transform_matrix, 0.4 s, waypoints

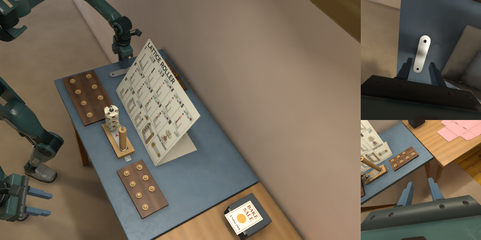R 540 -256 217, 61 35 -71, 50 -87 0, 39. L 387 482 67, 0 0 -100, 79 -62 0, 44. Base. Camera 904 -462 1131, -12 58 -81, 92 37 13
right matrix: 0.612 0.498 0.615 0.540 0.351 -0.867 0.352 -0.256 0.709 0.001 -0.706 0.217; gripper: 0.039
left matrix: 0.616 0.788 -0.001 0.387 0.788 -0.616 0.001 0.482 0.000 -0.002 -1.000 0.067; gripper: 0.044
base: 0.000 0.000 0.000

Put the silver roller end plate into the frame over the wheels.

right matrix: 0.612 0.498 0.615 0.540 0.352 -0.867 0.352 -0.256 0.708 0.001 -0.706 0.217
left matrix: 0.622 0.783 0.002 0.388 0.783 -0.622 0.002 0.479 0.003 0.000 -1.000 0.013
